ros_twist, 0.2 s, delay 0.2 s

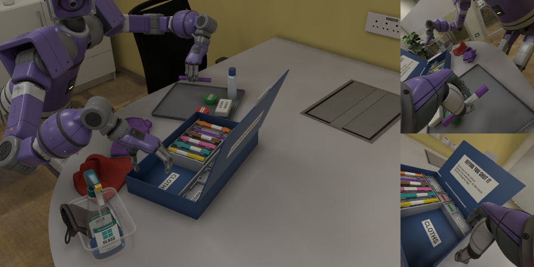R 523 -346 133, 8 1 -100, 96 26 8, 72, tips 15 3 124, 21 90 126, 4 91 125, -13 91 121. L 419 292 90, -5 -1 -100, 9 100 -1, 12, tips 16 -33 124, 21 -61 125, 4 -59 125, -12 -56 122. Base. Camera 966 -1146 847, -28 78 -56, 95 32 -4

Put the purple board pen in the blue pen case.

right_twist: {linear: {x: 0.000, y: 0.000, z: 0.000}, angular: {x: 0.00, y: 0.00, z: 0.00}}
right_gripper: {position: 0.072}
right_thumb: {thumb_x: 0.000, thumb_y: 0.000, thumb_z: 0.000}
right_index: {index_x: 0.000, index_y: 0.000, index_z: 0.000}
right_middle: {middle_x: 0.000, middle_y: 0.000, middle_z: 0.000}
right_ring: {ring_x: 0.000, ring_y: 0.000, ring_z: 0.000}
left_twist: {linear: {x: 0.083, y: -0.171, z: 0.005}, angular: {x: -0.08, y: 0.04, z: -0.12}}
left_gripper: {position: 0.000}
left_thumb: {thumb_x: 0.000, thumb_y: 0.000, thumb_z: 0.000}
left_index: {index_x: 0.000, index_y: 0.000, index_z: 0.000}
left_middle: {middle_x: 0.000, middle_y: 0.000, middle_z: 0.000}
left_ring: {ring_x: 0.000, ring_y: 0.000, ring_z: 0.000}
cmd_vel: {linear: {x: 0.000, y: 0.000}, angular: {z: 0.00}}
